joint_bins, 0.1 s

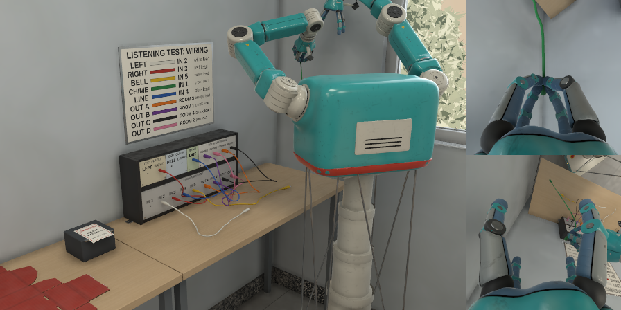R joints 136 28 -87 29 124 -115 -62, 480 -90 1447, 14 10 -98, -17 98 7, 126, tips 0 -73 123, 72 0 123, 0 72 123, -72 0 123. L joints 114 43 -61 105 78 -96 35, 459 42 1331, 70 -9 -71, -41 76 -51, 5, tips 0 7 122, 8 0 122, 0 -11 124, -12 0 124. Torso joints 509. Base. Camera -1316 776 1485, 93 -23 -29, -24 -97 -1

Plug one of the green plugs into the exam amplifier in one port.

128 128 128 129 128 128 128 255 128 128 128 128 128 128 128 128 128 128 128 128 128 128 128 128 129 128 128 0 128 128 128 128 128 128 128 128 128 128 128 128 128 128 128 128
